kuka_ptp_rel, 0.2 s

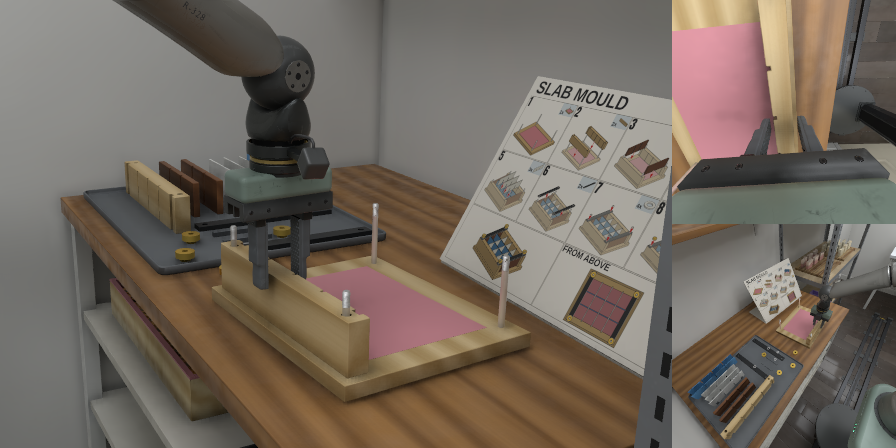R joints -111 -56 -123 100 -56 57 96, 499 -272 78, 0 0 -100, -100 -7 0, 38. Torso joints 584. Base. Camera 125 -1073 400, 47 84 -29, 88 -48 2

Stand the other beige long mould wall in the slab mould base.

PTP_REL {A1 0.94, A2 3.03, A3 2.75, A4 0.50, A5 2.77, A6 2.45, A7 -0.45}
